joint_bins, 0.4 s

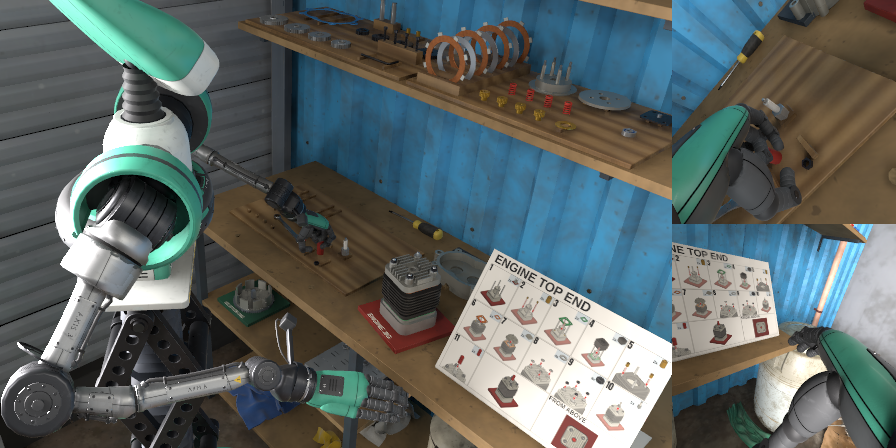R joints -42 36 9 129 -3 -25 67, 383 -293 166, 51 29 -81, 84 -38 39, 96, tips 15 -21 118, 21 115 119, 4 116 120, -12 116 116, -28 111 97. L joints -23 58 -12 114 11 -52 66, 356 367 48, -1 1 -100, -94 -35 0, 12, tips 17 -28 107, 17 -66 108, 6 -43 74, -10 -40 66, -22 -39 60. Torso joints 444. Base. Camera 185 -1098 1038, 13 84 -52, 99 -12 5

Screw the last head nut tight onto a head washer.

128 128 128 128 128 128 128 254 128 128 128 128 128 128 128 128 128 128 128 128 128 128 128 126 126 128 123 124 134 129 31 128 128 128 128 128 128 128 128 128 128 128 128 128 128 128 128 128 128 128
